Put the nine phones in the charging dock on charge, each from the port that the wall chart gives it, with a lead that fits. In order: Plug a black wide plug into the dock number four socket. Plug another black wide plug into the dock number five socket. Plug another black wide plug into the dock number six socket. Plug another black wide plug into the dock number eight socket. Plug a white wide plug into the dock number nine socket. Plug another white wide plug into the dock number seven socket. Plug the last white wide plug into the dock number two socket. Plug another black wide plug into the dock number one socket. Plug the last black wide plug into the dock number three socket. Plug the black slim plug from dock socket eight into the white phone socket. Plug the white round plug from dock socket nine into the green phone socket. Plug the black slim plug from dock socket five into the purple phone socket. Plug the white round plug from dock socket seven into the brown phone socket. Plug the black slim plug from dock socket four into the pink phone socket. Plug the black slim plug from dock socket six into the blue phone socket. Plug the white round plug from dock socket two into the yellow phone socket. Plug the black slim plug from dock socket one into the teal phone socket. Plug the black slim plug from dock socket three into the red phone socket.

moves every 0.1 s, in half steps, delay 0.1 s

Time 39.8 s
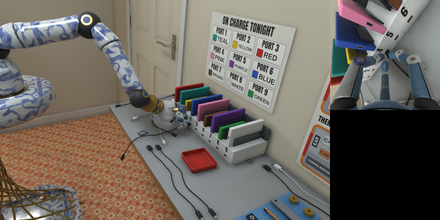C528 R526633478573557539450582473016t500489644i516509646m485509646e433541486

hold
Rt500498501
hold
Rt500499501
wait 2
R491484496
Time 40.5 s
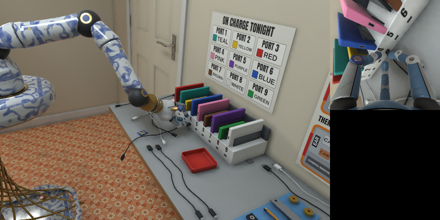C528 R526632477572557539450582473019t500483647i515509646m485509647e433539486

R480466491
R474448487
R474440487
R484442492
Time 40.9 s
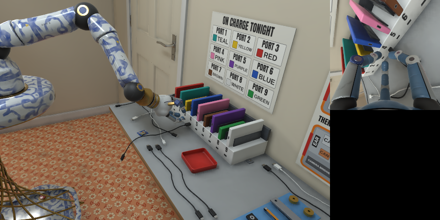C528 R522624475573556539451583473019t500483647i515509646m485509647e431533486

R495452497
R500472500
R500490500
hold
